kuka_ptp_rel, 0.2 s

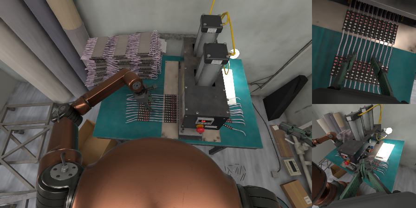R joints -18 44 66 115 -70 98 -42, 305 -477 1136, 67 56 -50, 64 -77 0, 0. L joints 46 39 -45 92 -110 82 -42, 518 62 824, 0 -32 -95, -100 0 0, 57. Torso joints 412. Camera 84 3 1693, 46 3 -89, 7 -100 0

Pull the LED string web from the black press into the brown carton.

R: PTP_REL {A1 0.00, A2 0.02, A3 0.01, A4 0.08, A5 0.02, A6 -0.02, A7 0.07}
R: GRIP(0.1)
L: PTP_REL {A1 -0.48, A2 1.11, A3 0.30, A4 0.32, A5 0.59, A6 -0.20, A7 -0.75}
L: GRIP(56.8)
